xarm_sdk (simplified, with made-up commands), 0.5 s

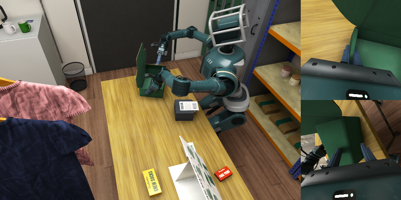R 470 -105 892, 19 66 -73, 1 -75 -67, 60. L 505 154 844, 55 1 -84, 1 -100 0, 9. Base. Camera 274 1269 1884, 13 -70 -70, -99 -17 -2
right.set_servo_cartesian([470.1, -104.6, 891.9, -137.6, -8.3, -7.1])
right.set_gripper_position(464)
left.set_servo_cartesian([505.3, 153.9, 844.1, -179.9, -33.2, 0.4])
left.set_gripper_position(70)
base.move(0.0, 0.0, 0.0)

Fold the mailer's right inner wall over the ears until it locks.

right.set_servo_cartesian([481.9, -73.2, 868.7, -151.5, -17.8, -8.4])
right.set_gripper_position(467)
left.set_servo_cartesian([505.2, 152.4, 844.1, -179.8, -33.2, 0.3])
left.set_gripper_position(56)
base.move(0.0, -0.1, 0.0)
